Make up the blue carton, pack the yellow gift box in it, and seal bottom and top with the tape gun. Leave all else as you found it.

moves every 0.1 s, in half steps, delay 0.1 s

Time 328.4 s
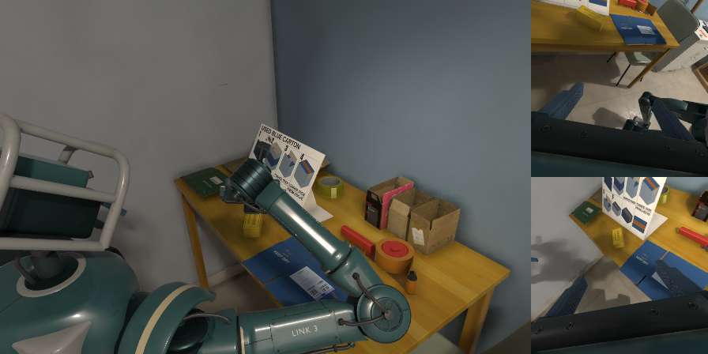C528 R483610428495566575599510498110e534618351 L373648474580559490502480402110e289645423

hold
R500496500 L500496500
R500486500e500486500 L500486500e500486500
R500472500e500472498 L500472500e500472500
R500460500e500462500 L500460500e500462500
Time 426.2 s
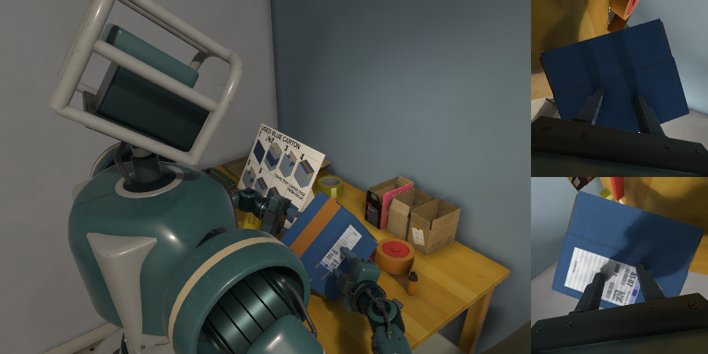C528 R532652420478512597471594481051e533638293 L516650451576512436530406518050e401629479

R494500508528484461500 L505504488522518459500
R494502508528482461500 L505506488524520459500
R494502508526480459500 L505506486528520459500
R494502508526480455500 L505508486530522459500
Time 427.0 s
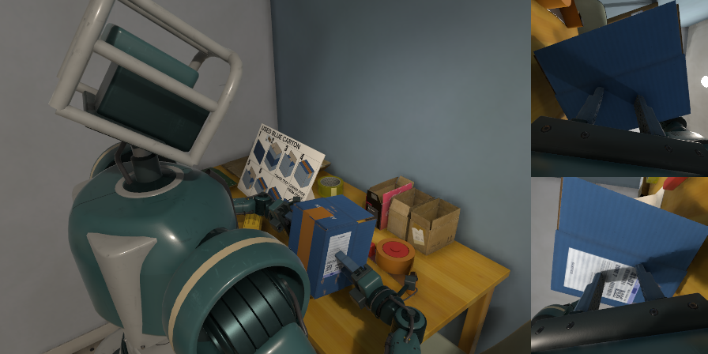C528 R533654420452499587537591521051e525650307 L517651450555498416463409479051e418640472

R494502506518482449500 L506510490540518462500
R492504506516482449500 L506510492540516464500
R492504506514482449500 L506510492543514466500
R492502506514484447500 L506510490543512468500
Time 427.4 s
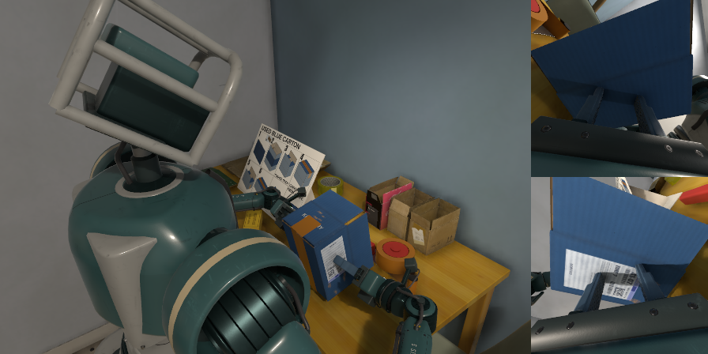C528 R533655420443508582561571535051e528648310 L517653450545506411439429465051e422639473

R490504504512488449500 L506510490543510468500
R490504504512490449500 L508508492543508468500
R490504506512492451500 L508508492541506468500
R490506506514492453500 L508510492539502466500
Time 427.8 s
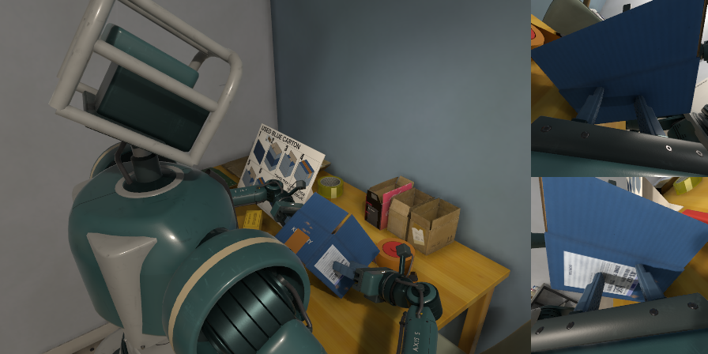C528 R534657419443524578579540546051e532645309 L517654450541523412421460453050e423637475

R490512506514494453500 L508514492537500466500
R490516506514496455500 L508518492533500469500
R490518506514498459500 L508520490531498471500
R490522506514498461500 L508522490529496469500
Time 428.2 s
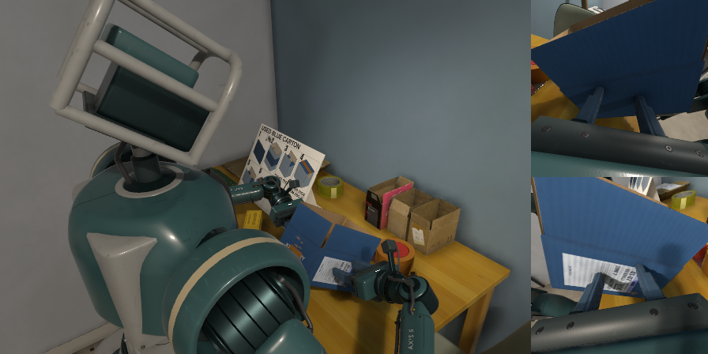C528 R534659419451536579586506551051e532644307 L517657450545535418414494450051e420637475

R490524506514498463500 L506524490527496469500
R490526506514500465500 L506526492523496471500
R490528506515500469500 L506526492521498473500
R490530506515500471500 L508526490519498473500
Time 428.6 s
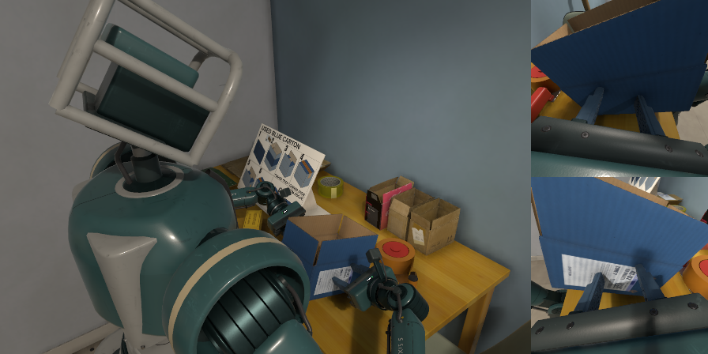C528 R535664419462540583584476550051e529645303 L517663450555540426416523450050e414639473

R492528506515500473500 L508528490517498473500
R490522506513500477500 L506522490513498475500
R490518506511500481500 L506516490511498479500
R492518506508498490500 L506516490505498488500
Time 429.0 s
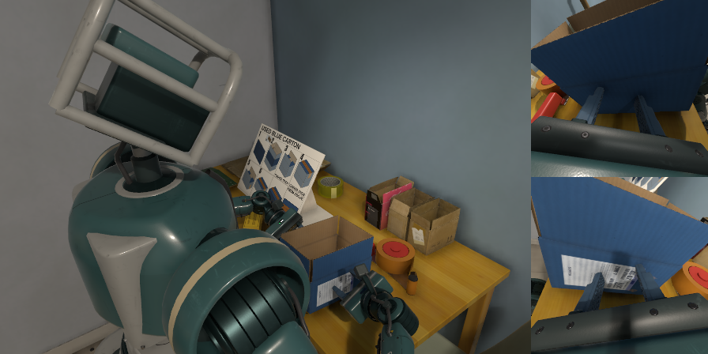C528 R535670419470538587577455546051e525648301 L518669450562539432423544455050e410642469

R492520506 L506518490
R492516508 L506514490
R490512508 L506514492
R488510509500498500500
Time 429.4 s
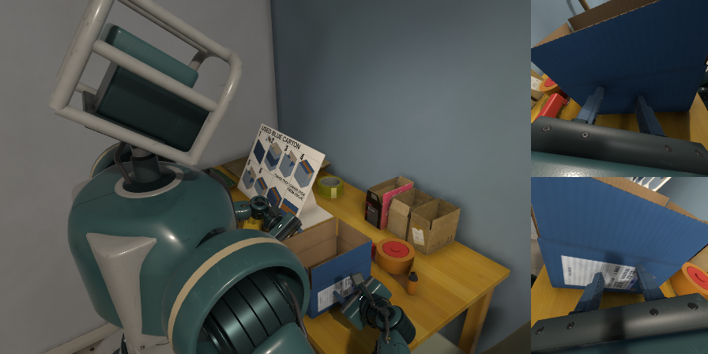C528 R535673419472537589574450544051e523649301 L518671450564537433425550456050e410643467

hold
hold
R496506494 L496506504
R503504482498498500494 L487504521502500500505
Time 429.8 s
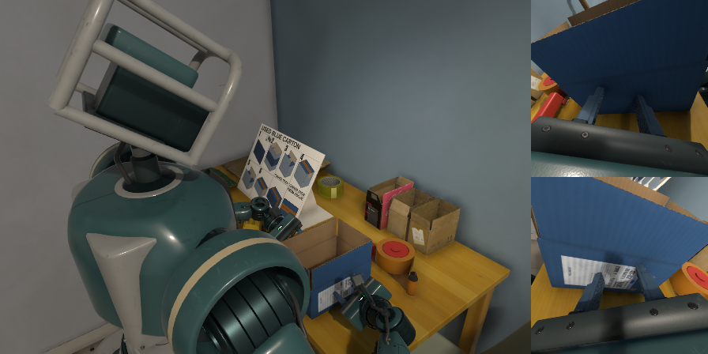C528 R535674419472536589574450544051e522649301 L518672450564537433425550456050e410644467

R511490473494502502500 L474492543506504506500
R507474470486502505489 L462480558513508513510
R503462472480502507500 L453472570519512521500
R499454474476504509493e529470481 L449468576523516525507
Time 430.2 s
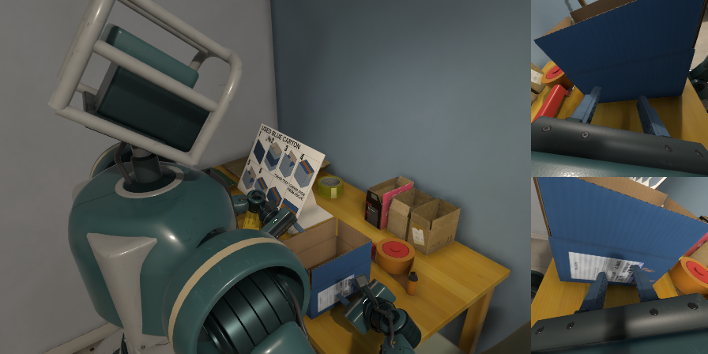C528 R536671413472542586576455547037e527644295 L511670460559546433420547462061e407636475

R497452474476504509500 L447466580523516525500
R495452474476504509492 L445466580523516527507
R495450472474504509500 L445464580523516527500
R495450472474504509493 L447464580523516527507
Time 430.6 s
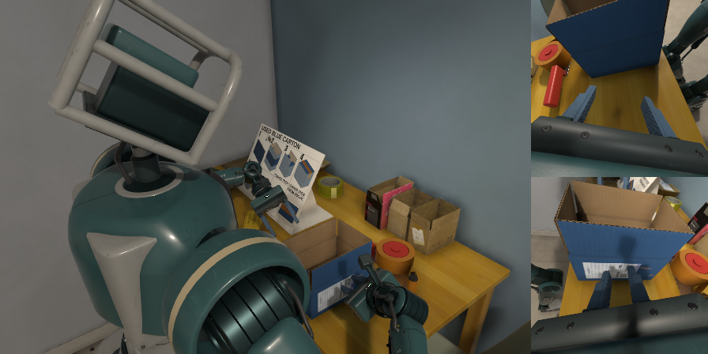C528 R535660407471555578580469551023e533637292 L499662478540568438408535480075e408623484

R497450474476504509500 L447466578523518527500
R497450474476504509493 L447470578523518527504
R495450472474504509500 L449488570521514525500
R495448472474504509492 L451512560519512521500
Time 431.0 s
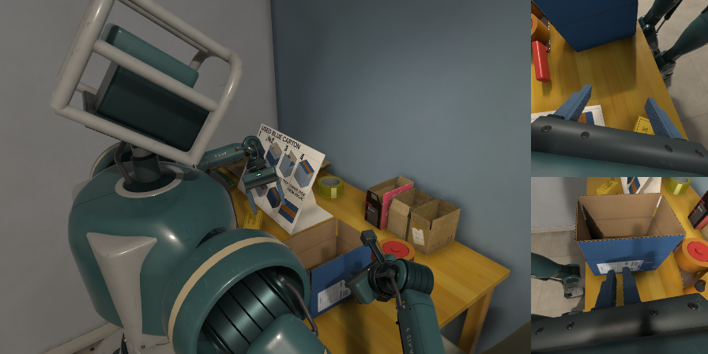C528 R535650402470566569583483553008e539632292 L489655493520582446402520494086e411616488

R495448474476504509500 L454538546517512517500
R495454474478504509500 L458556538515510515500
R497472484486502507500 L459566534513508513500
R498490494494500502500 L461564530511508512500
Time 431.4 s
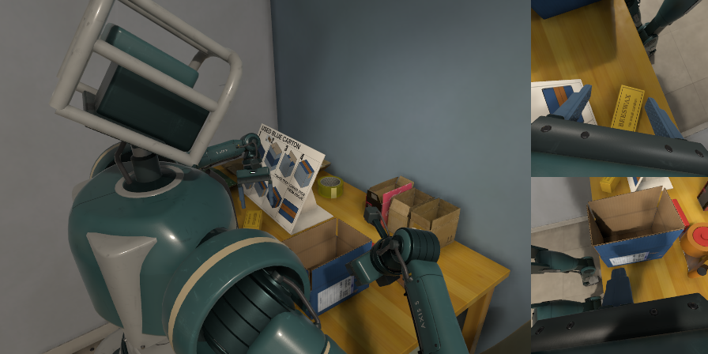C528 R534639396468576557586498551000e545625295 L479662505504590456400506504086e412614489

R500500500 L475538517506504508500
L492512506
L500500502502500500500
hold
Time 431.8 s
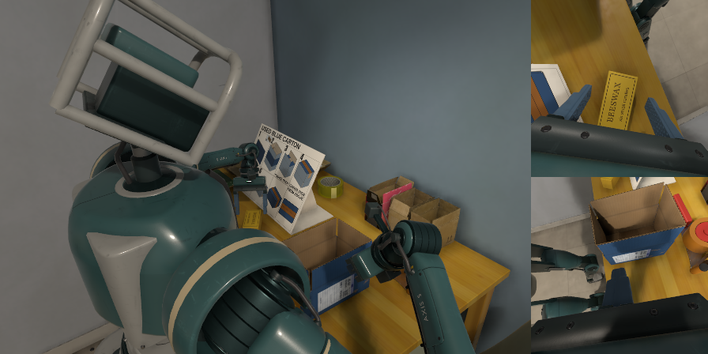C528 R534638395467577555586500551000e546625296 L473671509497592461400500507086e412615489

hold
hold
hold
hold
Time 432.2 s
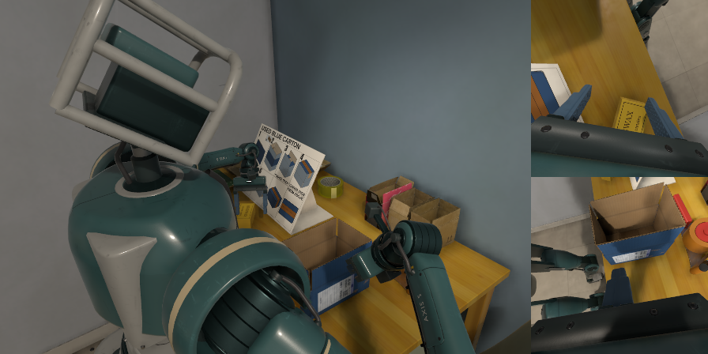C528 R534638395467577555586500551000e546625296 L473671509497592461400500507086e412615489

L487502519500502500500
L472504537
L466506546500502500500
L468508543
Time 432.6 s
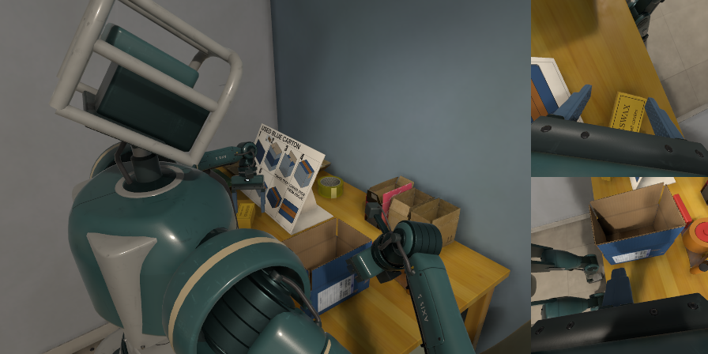C528 R534638395467577555586500551000e546625296 L471671513497592461400500508086e412614489

L477516527
L486524511
L492532496
L495536486
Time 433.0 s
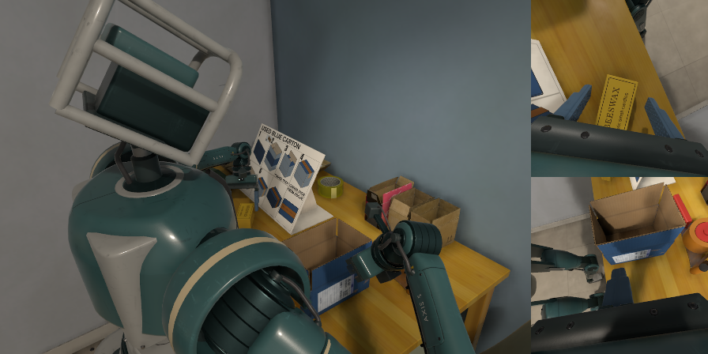C528 R534638395467577555586500551000e546625296 L465675519497592461400500509086e413615489

L497534484
L499528488
L500516494
hold
